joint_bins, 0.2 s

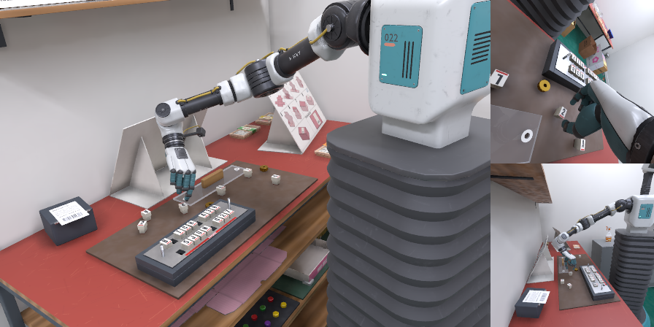R joints -1 63 65 105 -83 -125, 307 -555 72, 26 0 -97, 1 100 0, 22, tips 16 21 124, 15 73 126, 6 44 74, -10 41 66, -22 39 59. Torso joints 444. Base. Camera 736 485 637, -49 -77 -40, -83 56 -7

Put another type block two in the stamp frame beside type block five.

136 120 121 118 125 125 59 128 128 128 128 128 128 128 128 128 128 128 128 128 128 128 128 128 128 128
